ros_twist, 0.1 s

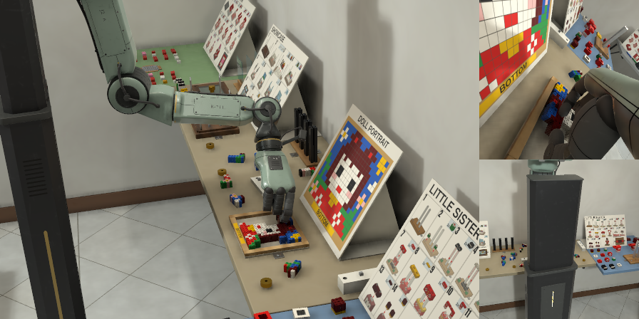R 438 -226 32, -11 -1 -99, -8 -100 2, 14, tips 22 33 129, 23 78 131, 8 54 76, -13 52 67. Base. Camera -58 -1732 940, 23 87 -43, 96 -28 -5

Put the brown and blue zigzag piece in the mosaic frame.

twist: {linear: {x: 0.000, y: 0.000, z: -0.007}, angular: {x: 0.00, y: 0.00, z: 0.00}}
gripper: {position: 0.000}
thumb: {thumb_x: 0.000, thumb_y: 0.000, thumb_z: 0.000}
index: {index_x: 0.000, index_y: 0.000, index_z: 0.000}
middle: {middle_x: 0.000, middle_y: 0.000, middle_z: 0.000}
ring: {ring_x: 0.000, ring_y: 0.000, ring_z: 0.000}
cmd_vel: {linear: {x: 0.000, y: 0.000}, angular: {z: 0.00}}
